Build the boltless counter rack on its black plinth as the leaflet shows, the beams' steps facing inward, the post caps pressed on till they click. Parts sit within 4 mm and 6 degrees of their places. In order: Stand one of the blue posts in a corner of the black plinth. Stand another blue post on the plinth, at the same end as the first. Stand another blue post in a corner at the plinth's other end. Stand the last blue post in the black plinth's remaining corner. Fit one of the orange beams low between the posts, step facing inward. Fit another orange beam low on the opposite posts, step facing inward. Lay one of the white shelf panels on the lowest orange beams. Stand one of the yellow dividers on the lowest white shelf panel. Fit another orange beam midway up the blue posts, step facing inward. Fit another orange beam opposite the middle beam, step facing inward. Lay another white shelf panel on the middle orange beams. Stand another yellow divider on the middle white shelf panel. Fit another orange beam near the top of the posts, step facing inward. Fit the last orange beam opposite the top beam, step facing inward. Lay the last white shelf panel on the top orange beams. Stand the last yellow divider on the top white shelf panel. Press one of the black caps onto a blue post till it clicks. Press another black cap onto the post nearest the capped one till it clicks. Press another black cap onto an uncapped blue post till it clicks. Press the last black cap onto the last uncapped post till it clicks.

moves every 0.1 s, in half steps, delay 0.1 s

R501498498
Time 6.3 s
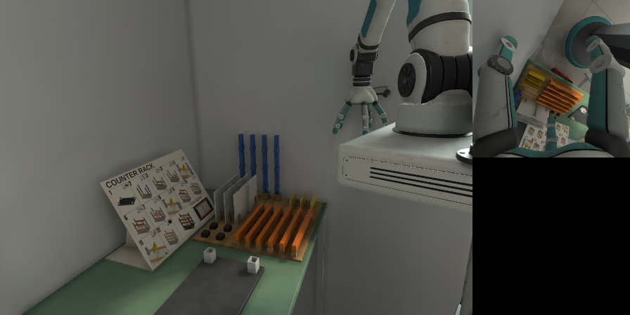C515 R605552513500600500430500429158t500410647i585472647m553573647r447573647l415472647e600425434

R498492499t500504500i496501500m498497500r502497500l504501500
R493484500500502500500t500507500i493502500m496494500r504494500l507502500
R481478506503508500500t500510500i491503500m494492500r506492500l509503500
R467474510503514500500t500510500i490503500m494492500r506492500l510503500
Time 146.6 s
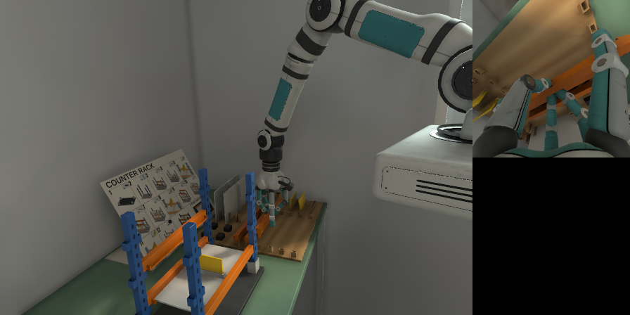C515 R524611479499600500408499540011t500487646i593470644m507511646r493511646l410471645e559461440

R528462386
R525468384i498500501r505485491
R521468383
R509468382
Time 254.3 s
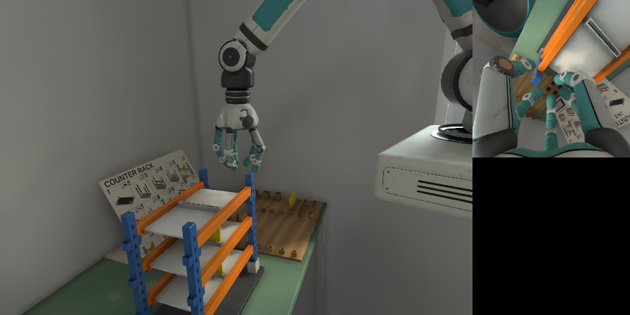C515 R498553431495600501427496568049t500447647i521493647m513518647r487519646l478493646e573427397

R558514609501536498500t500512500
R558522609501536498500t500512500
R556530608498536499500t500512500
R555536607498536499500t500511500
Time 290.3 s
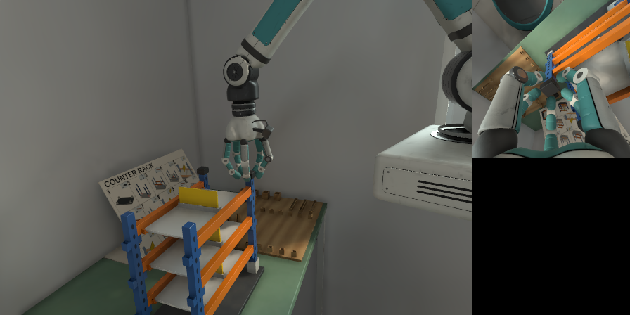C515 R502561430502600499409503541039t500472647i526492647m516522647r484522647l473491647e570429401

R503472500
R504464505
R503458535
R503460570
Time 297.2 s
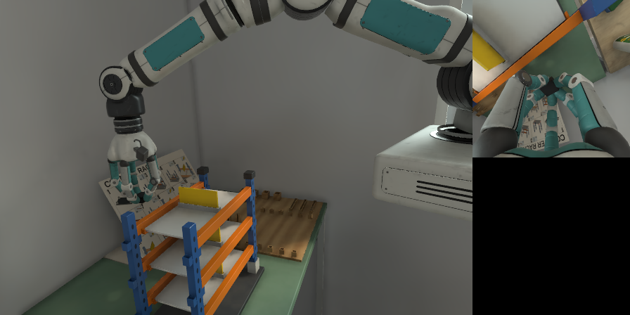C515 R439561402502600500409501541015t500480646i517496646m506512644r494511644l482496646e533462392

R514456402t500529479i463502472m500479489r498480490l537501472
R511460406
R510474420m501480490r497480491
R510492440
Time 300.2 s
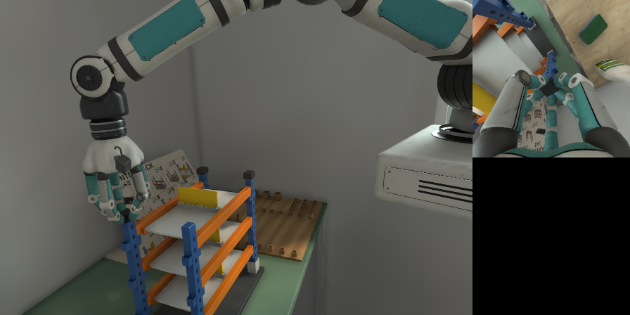C515 R441561378502600499408502539015t500480646i517497646m506512644r494511644l481496646e533460381

hold
R502498501
hold
hold
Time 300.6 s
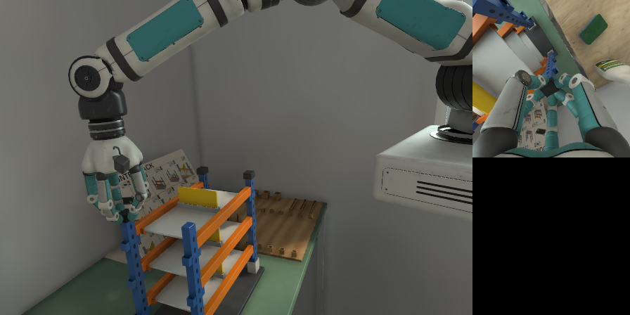C515 R441561378503600499408503539015t500480646i517497646m505512644r494512644l481497646e534460381

hold
R506498499500500500500t500518490i477506485m490483487r510483487l524505485
Rt500504498i494501497m497496497r503496497l506501497
Rt500499500i500499500m500501500r500501500l499500500
R503498500
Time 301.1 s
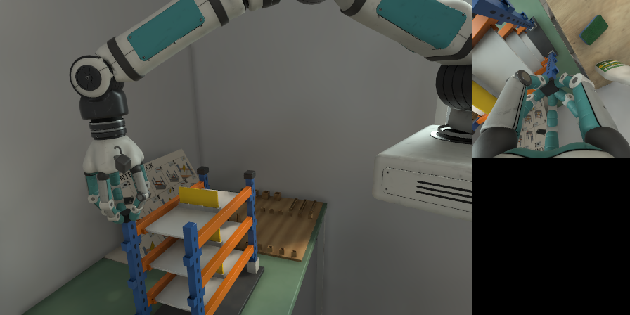C515 R441561378503600499408503539018t500478647i518497646m506513644r494513644l480496646e534459381

Rt500500499i500500499m500500499r500500499
Rt500500499i500500499m500500499r500500499l500500499
Rt500497500i503499500m502502500r498502500l497499500
Rt500494500i508496500m506506501r494507501l494497500
Rt500493500i508495500m507507502r493507502l494496500
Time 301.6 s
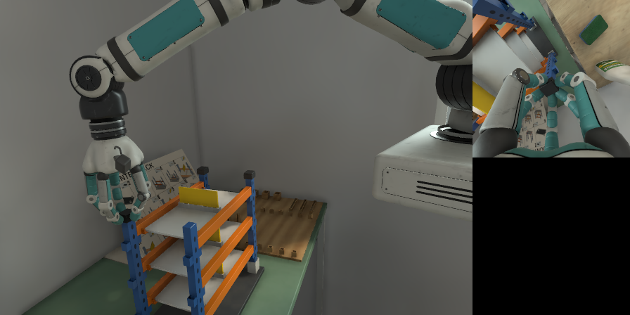C515 R441561378503600499408503539023t500476646i520496646m508515644r492515644l477496646e534459381

Rt500497500i505496501m507506502r493506502l497496500
R504494501t500501500
R504488501
R503480500
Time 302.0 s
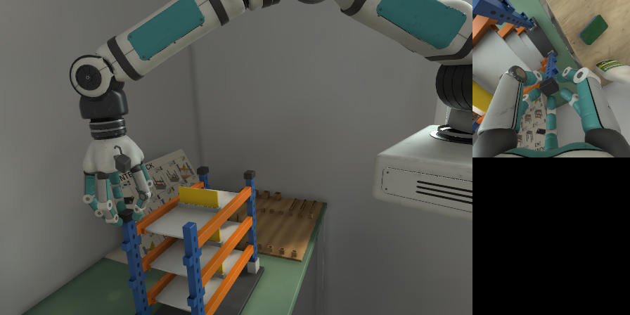C515 R441560378503600499408503539037t500472646i527492647m515521646r485521646l474492646e534459381

R503470500
R504462505m501501500
R499456534
R493460565
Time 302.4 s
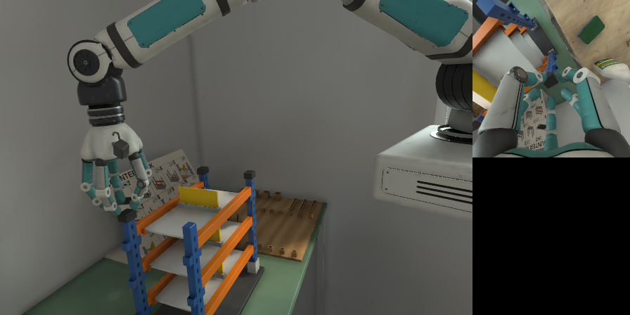C515 R441554379503600499408503539038t500473646i527492647m516522646r485521646l474491646e536457381

R490490593
R486528608
R487550610
R489556607500500503500
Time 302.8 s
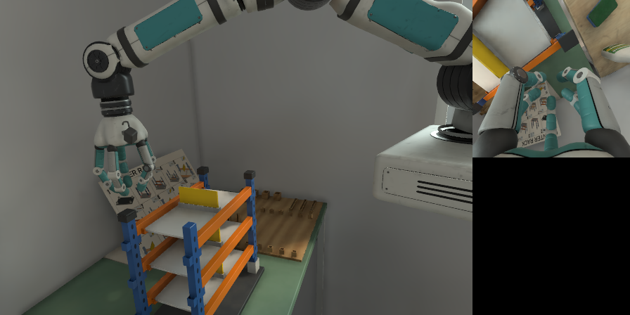C515 R437557403503600499408503539038t500473646i527492647m516522646r485521646l474491646e532463392

R493556605
R499558604
R506560605
R512560604
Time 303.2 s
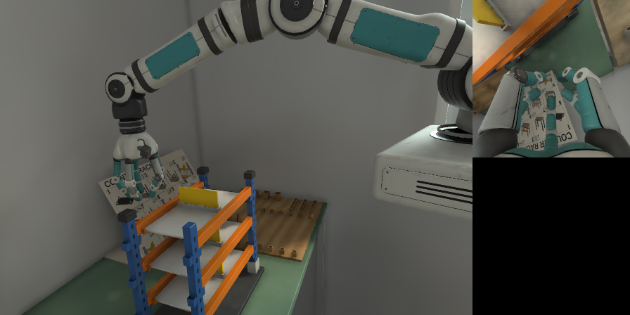C515 R436570427502600499408503539038t500473646i527492647m516522646r485521646l474491646e529474404

R517560603503502502500
R526562602
R532560600500500503500
R539560597
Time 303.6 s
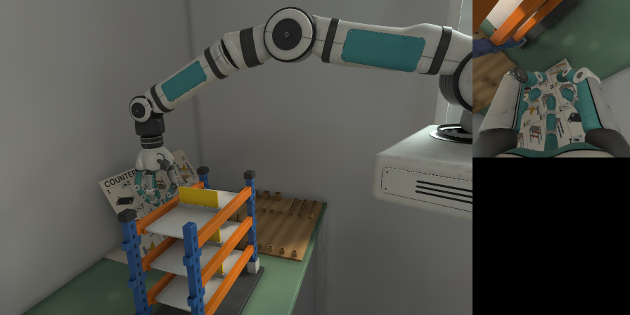C515 R441585450501600499408502540038t500473646i527492647m516522646r485521646l474491646e529485415

R546560595
R553560593502500501500
R558558589
R562558584
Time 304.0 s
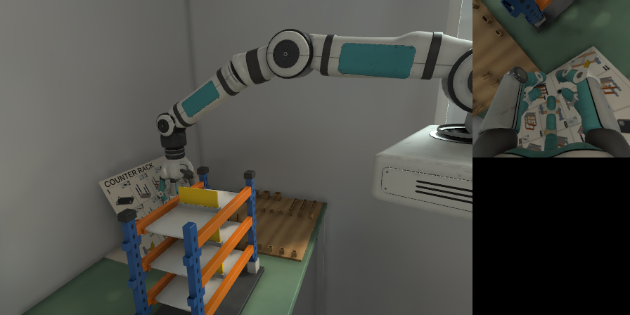C515 R452598471501600499408501540038t500473646i527492647m516522646r485521646l474491646e532492426

R563558583
R561558579502500501500
R556556575
R552556567
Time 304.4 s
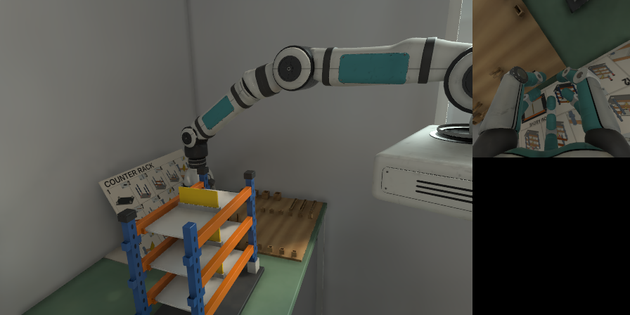C515 R465612488500600500408501540038t500473646i527492647m516522646r485521646l474491646e537501435

R539552547
R526542529
R512522514
hold
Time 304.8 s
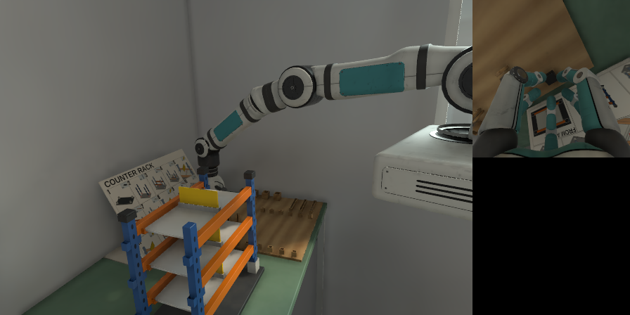C515 R471621496501600500408501540038t500473646i527492647m516522646r485521646l474491646e540509439

hold
R504498498
R504500498
R503516500
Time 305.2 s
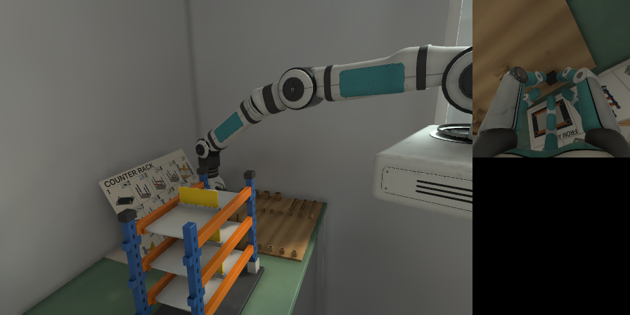C515 R471621496500600500408500540038t500473646i527492647m516522646r485521646l474491646e540510439

R503534500
R502544501
R500538500500500503500
R504522498
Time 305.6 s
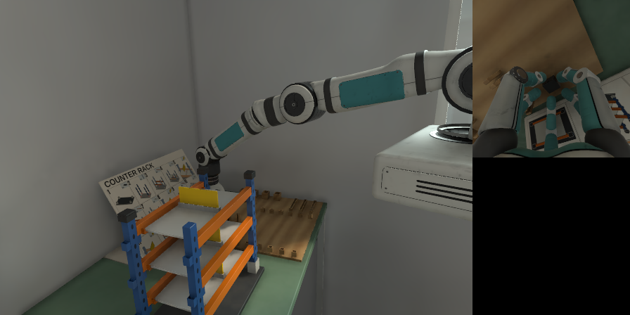C515 R470629496500600500408500540038t500473646i527492647m516522646r485521646l474491646e541519439

R503504500
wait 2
Rt500501500i498500499m499499500l501500500
Rt500504500i495501499m498496500r502497500l504501500
Ri495501500
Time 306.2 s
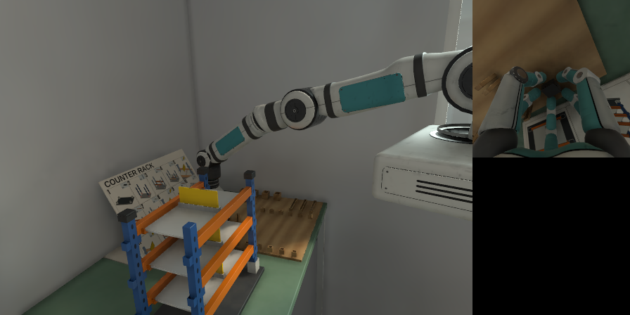C515 R470631496500600500408500540038t500473646i526492647m516522646r485521646l474491646e541522438

Rt500504500i496501500m497496500l504501500
Rt500504500i496502500m497496500r502497500l504501500
Rt500504500i496502500r502497500l504501500
Rt500504500i496502500m497496500r502497500l504502500
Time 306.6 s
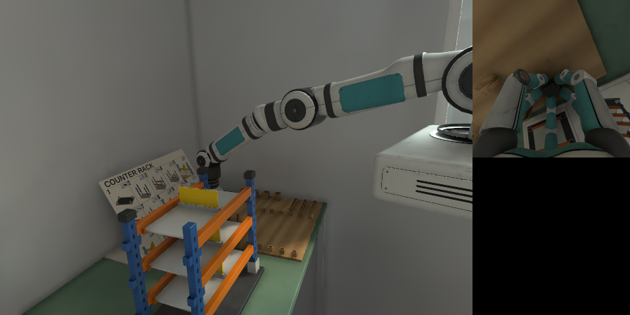C515 R470631496500600500408499540029t500478646i521493646m513518647r487519646l478493646e541522438

Rt500504500i495501500m497496500r502496500l502501500
Rt500504498i494502497m496495497r503495497l506502497
Rt500513492i481506488m488484488r511484489l519506488
Rt500522485i470510477m482475477r518475478l531510478
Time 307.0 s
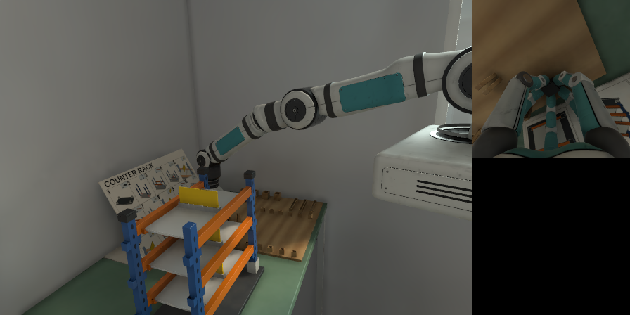C515 R470631496499600500408499540024t500481647i519494647m511516647r488517647l480493647e541522438

Rt500524484i467510474m481472475r519473476l533511475
Ri468509475m488474479r513475480
Ri469505477m490475482r511477483l533506476
Rm491476482l533503476
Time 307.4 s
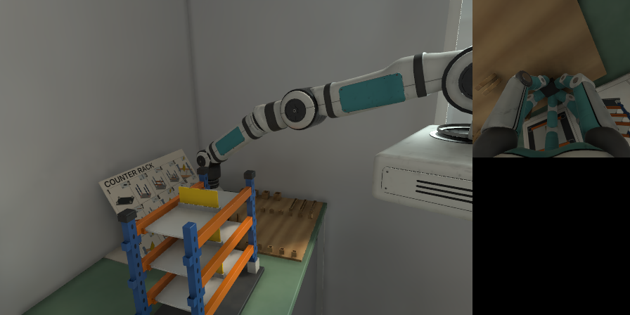C515 R470631496500600500408500540016t500481646i517499645m505513643r494513643l481498645e541522438

Rt500525483i468503477r510477483
hold
R504494498m492475483r509477484l533504476
R504478498
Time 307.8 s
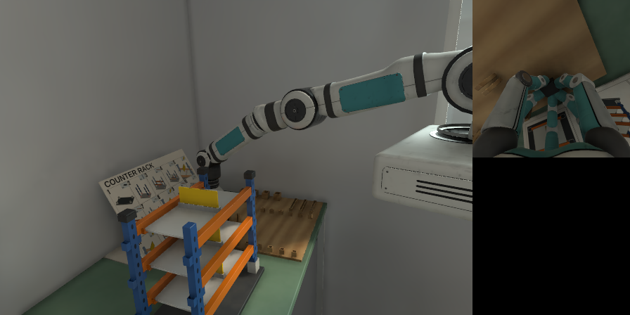C515 R470631496500600500408500540016t500481646i517498645m505513643r494513643l481496645e541522438

R504456498
R508428493i467503476m493475483r508478484
R511408486
R514394475m494476484r507478485
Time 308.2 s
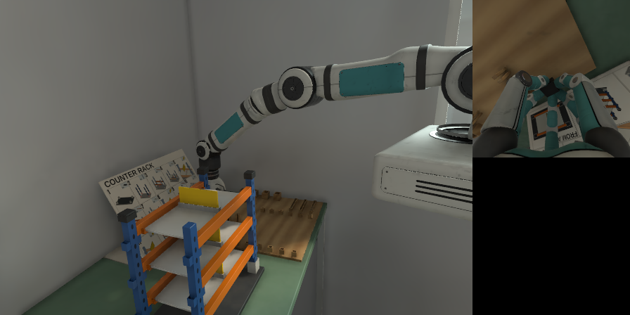C515 R471620495499600500408499540016t500481646i517497645m506513644r494513643l481495645e540509439

R517392465
R520390457
R523390452t500526482m495476484r505478486l534505475
R524388448
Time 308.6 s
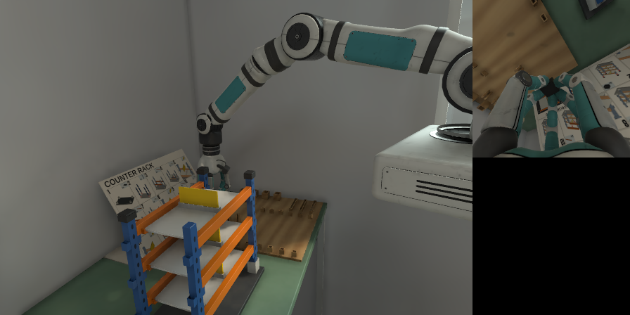C515 R474596487499600501408499540016t500481646i517496645m506513644r494513643l481495645e542481435

R523390442498500496500m496476485r504478486
R524396435
R520402427m497476485
R517410418
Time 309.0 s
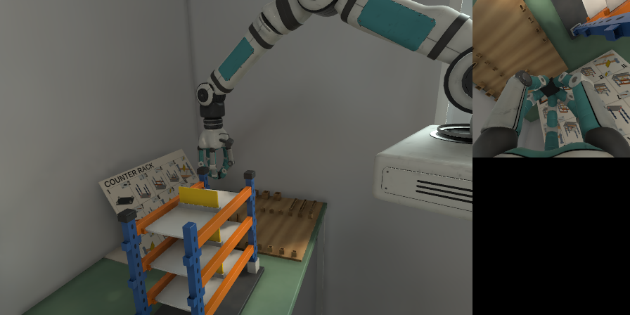C515 R479573473500600500408500540016t500481646i517495645m506513644r494513643l482494645e549458426

R514420408m498475486r503478487
R510430400
R507440395m499475486r501478488
R502454388497502498500
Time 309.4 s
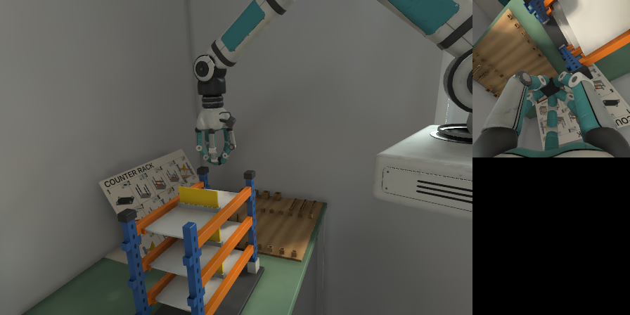C515 R481555449500600500408500540016t500481646i517495645m506513644r494513644l482494645e558439409

R500466384
R496476382498500499500t500527482i466506475m501475487r500478488
R494484378
R492490378
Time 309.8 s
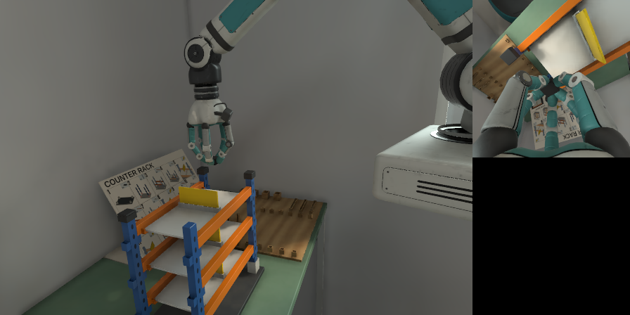C515 R480550426501600500408501540016t500481646i517495645m507513644r493513644l482494645e561434400

R492496378498500499500t500527481m502475486r498478488l534506474
R492498381
R492500381i466506474m503475487r497478489
R491500383
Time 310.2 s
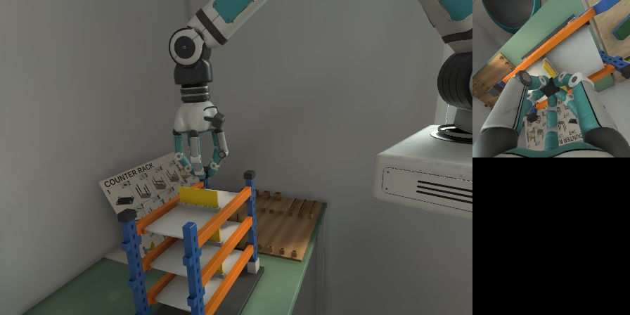C515 R477549399502600500408502540016t500481646i517495646m507513644r493513644l482494645e562432390

R491500386
R494504392
R493508400498500499500m504476488r496478490
R496514419
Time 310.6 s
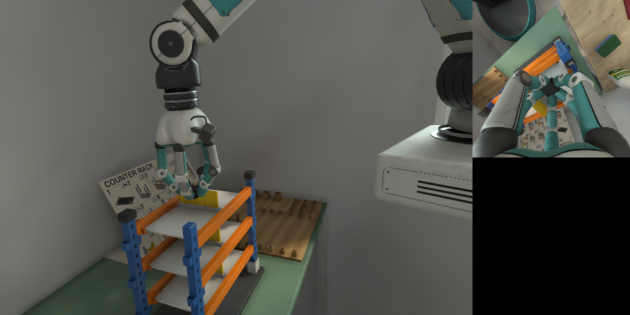C515 R475550374502600500408502540016t500481646i517495645m507513644r493513644l482494645e560433381

R498522443
R500516470
R502506491
Ri466505474r496478490l535505474
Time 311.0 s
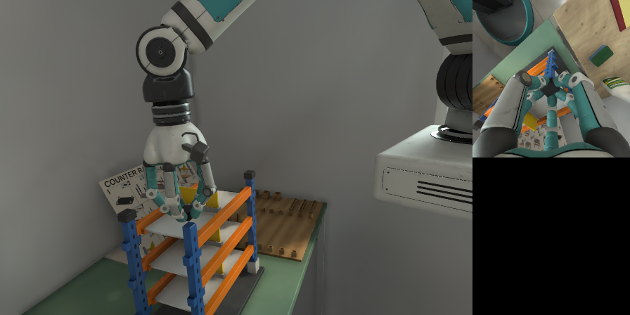C515 R473554363503600499408503540016t500481646i517495645m507513644r493513644l482494645e557436376

hold
hold
R504500501
R503504502
R503508502499500502500t500528480m504477489r496479490l535504474
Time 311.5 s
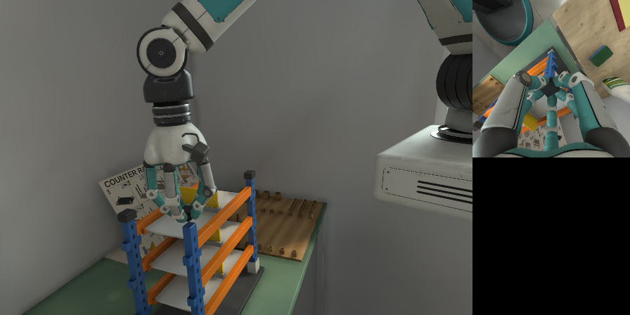C515 R474555363502600499408503540016t500481646i517494645m507513644r493513644l482494645e557436376

R503510502
R506510502
R504508501
R503508500
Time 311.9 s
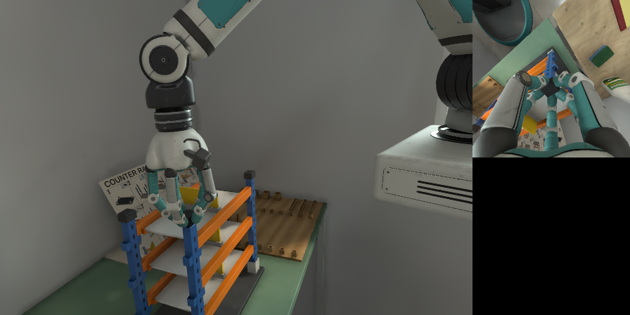C515 R474557364502600499408502540016t500481646i517495645m507513644r493513644l482493645e556436376

R503510500
R504510501
R504510501i465504474m504478490r496480491
R503508500
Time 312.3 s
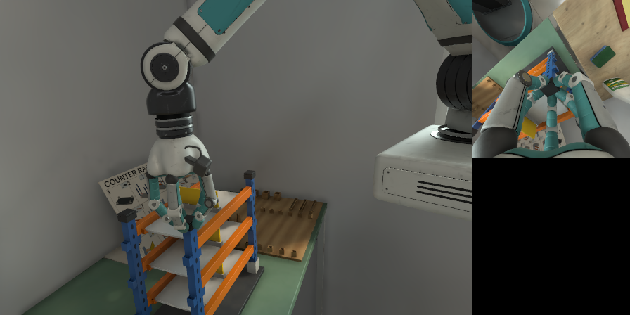C515 R474560364502600499408502540016t500481646i517495645m507513644r493513644l482493645e555437376

R503508500
R503508500
R504514501
R504518501
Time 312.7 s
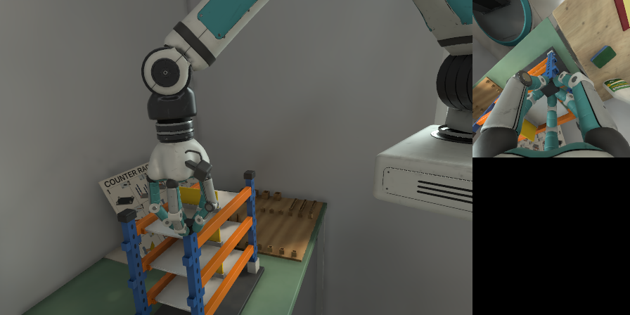C515 R474561364502600499408502540016t500481646i517494645m507513644r493513644l482494645e554438376

R504522501t500524484i468510475m485475477r515476478l532511476
R504526501
R504530501
R503498502
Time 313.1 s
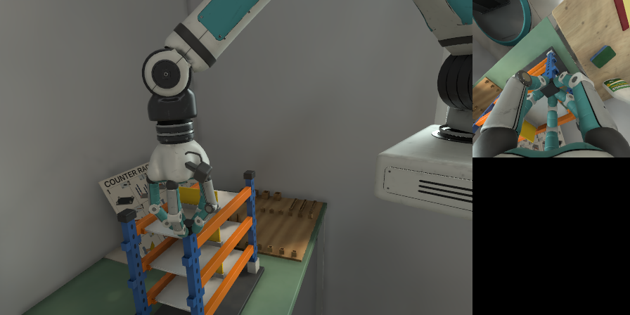C515 R473561364501600499408502540016t500481645i517495645m505513643r494513643l481495645e553438376

hold
hold
hold
hold
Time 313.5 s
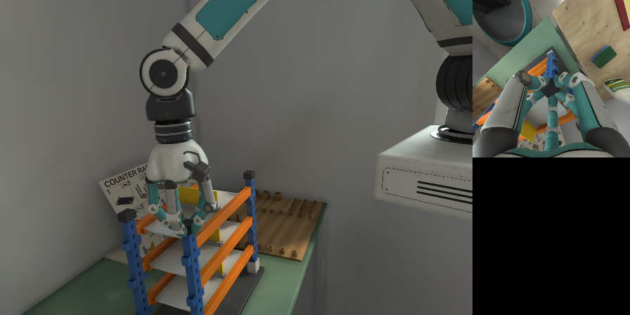C515 R473561364502600499408502540016t500481645i517496645m505513643r494513643l481495645e554438376

hold
R503500500
R506500499t500514493i481505489m492485490r508486490l519506489
Rt500501499i498501499m499498499r501498499l502501499
R504498501t500499500i501500500m500501500r500501500l499500500
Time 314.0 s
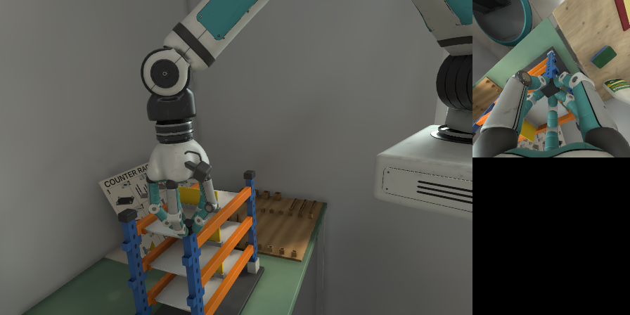C515 R474561364502600499408502540017t500481646i518495645m506513644r494513643l481495645e554438376

hold
Rt500500499m500500499r500500499
Rt500500499i500500499m500500499r500500499l500500499
Rt500496500i503499500m502503500r498503500l497499500
Rt500490500i510496500m508508501r493508501l491496500
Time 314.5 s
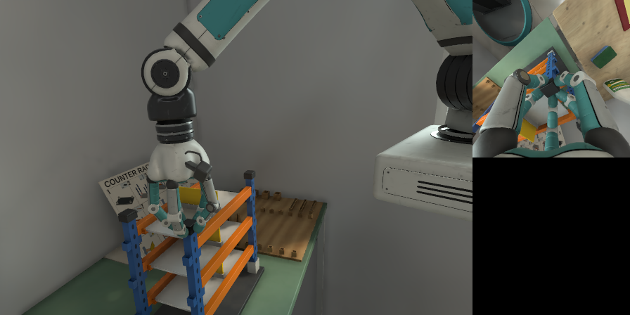C515 R474561364502600499408502540021t500478645i520495645m507515644r493515643l479494645e554438376

Rt500487501i513494501m510510502r490510503l488495501
Rt500492501i509496501m510509502r491508503l492497501
Rt500497501r494505502
R506488499t500499500i503499500m504504501r496504501l498499500
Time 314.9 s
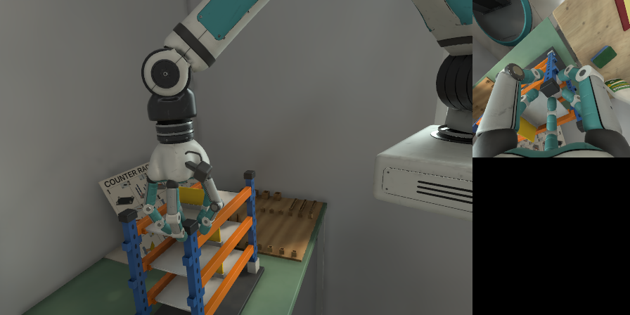C515 R474561364502600499408502540046t500466646i531490646m517525646r483525646l469490646e554438376

R508470499t500495500i505498500m505505500r495506500l495498500
R520454493t500492500i508497500m506507500r494508500l492497500
R546450482t500490500i510497500m507509500r493509500l490496500
R569454472t500489500i511496500m507510500r493509500l489496500
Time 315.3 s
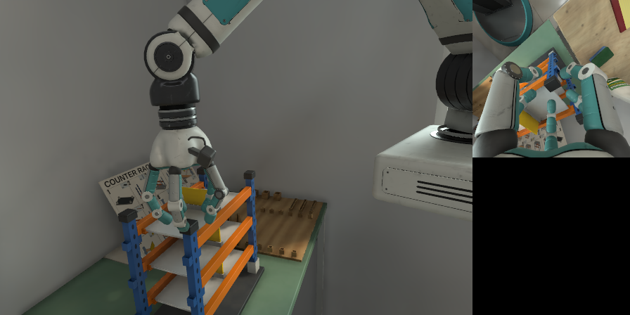C515 R477554363502600499408502540061t500461647i537488646m522531646r478531646l463488646e558435376

R581464466t500489500i512496500m507510500r492510500l489496500
R585472464t500491500m506508500l491497500
R588476463
R587476465
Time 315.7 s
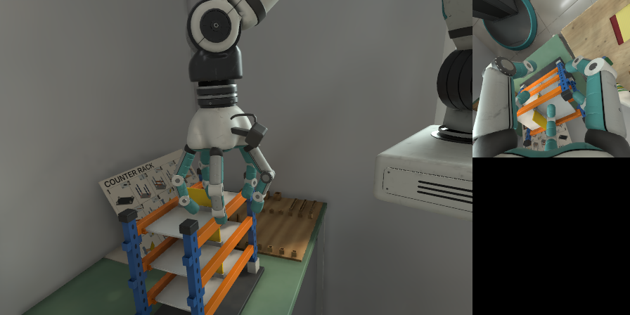C515 R494547355501600499408502540087t500448647i549484646m530542646r470541646l452484646e572426375

R585476467
R579478469
R562482474
R539488485
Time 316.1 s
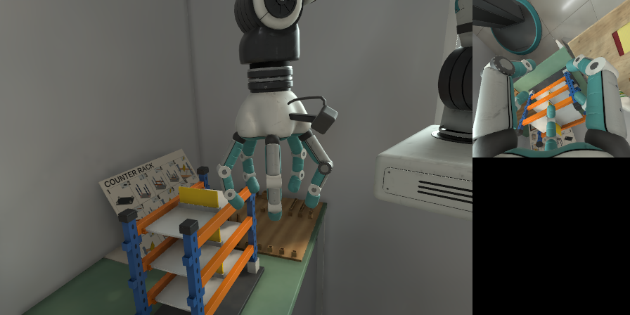C515 R512542347501600499408501540090t500447646i550484646m531543646r469542646l450484646e588421376

R518494493
R504498501
R500498503498500499500
hold
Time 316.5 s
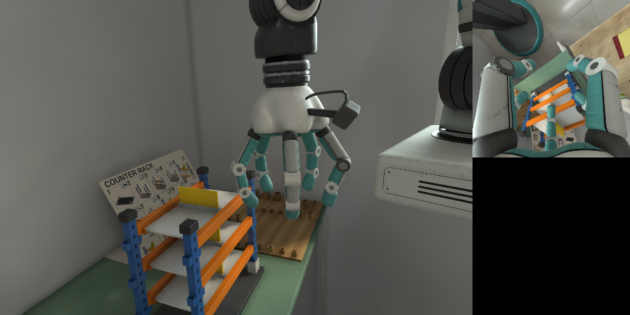C515 R515541346502600499408502540090t500447646i550484646m531543646r469542646l450484646e592420377

hold
hold
hold
hold
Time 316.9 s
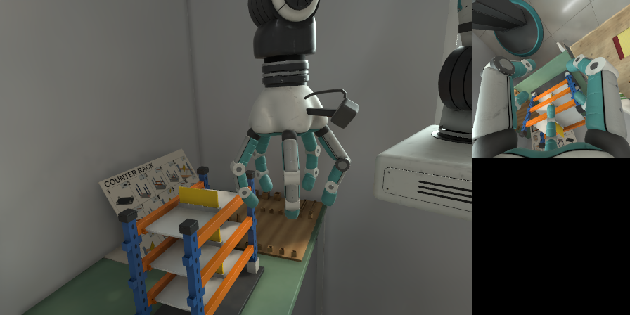C515 R515541346502600498408503540090t500447646i550484646m531543646r469542646l450484646e592420377

hold
hold
hold
hold
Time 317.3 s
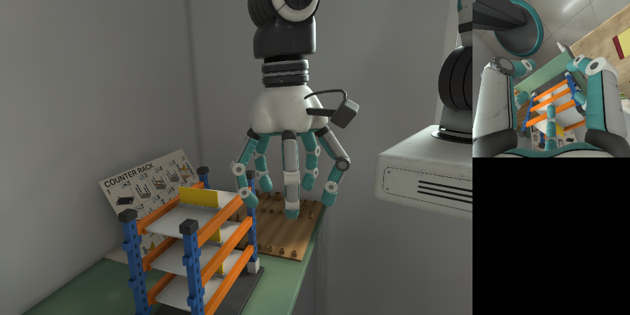C515 R515541346502600498408503540090t500447646i550484646m531543646r469542646l450484646e592420377

done
